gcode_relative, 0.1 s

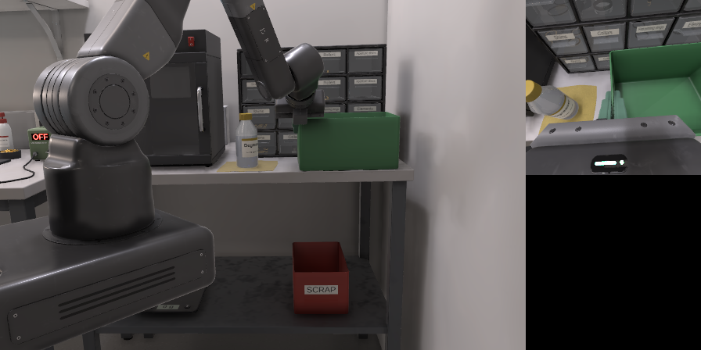R 631 149 839, 54 55 -64, 71 -70 0, 3. Camera -197 -640 964, 65 73 -21, 74 -67 -3

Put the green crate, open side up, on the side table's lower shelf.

G91 G1 X-1.1 Y-1.2 Z3.3 A0.0 B0.0 C0.0 S0.1
